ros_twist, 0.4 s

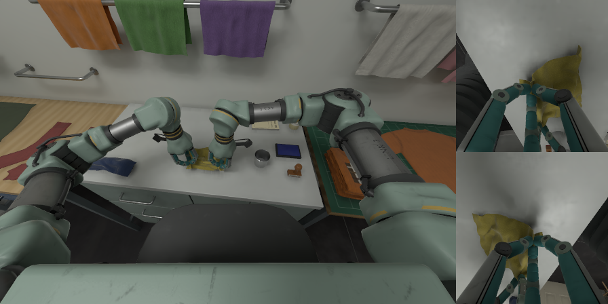R 438 28 471, 1 10 -99, -93 37 2, 1, tips 0 -6 147, 8 6 147, -8 7 147. L 451 156 471, -2 -12 -99, 97 24 -4, 2, tips 0 7 147, 7 -6 147, -8 -6 147. Base. Head 0 52. Camera 102 1 973, 62 0 -79, 0 -100 0

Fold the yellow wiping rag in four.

right_twist: {linear: {x: -0.055, y: 0.007, z: -0.044}, angular: {x: 0.00, y: 0.00, z: 0.00}}
right_gripper: {position: 0.012}
right_thumb: {thumb_x: 0.000, thumb_y: 0.000, thumb_z: 0.000}
right_index: {index_x: 0.000, index_y: 0.000, index_z: 0.000}
right_middle: {middle_x: 0.000, middle_y: 0.000, middle_z: 0.000}
left_twist: {linear: {x: -0.054, y: 0.006, z: -0.045}, angular: {x: 0.00, y: 0.00, z: 0.00}}
left_gripper: {position: 0.010}
left_thumb: {thumb_x: 0.000, thumb_y: 0.000, thumb_z: 0.000}
left_index: {index_x: 0.000, index_y: 0.000, index_z: 0.000}
left_middle: {middle_x: 0.000, middle_y: 0.000, middle_z: 0.000}
cmd_vel: {linear: {x: 0.000, y: 0.000}, angular: {z: 0.000}}
head: {pan: 0.00, tilt: 0.00}
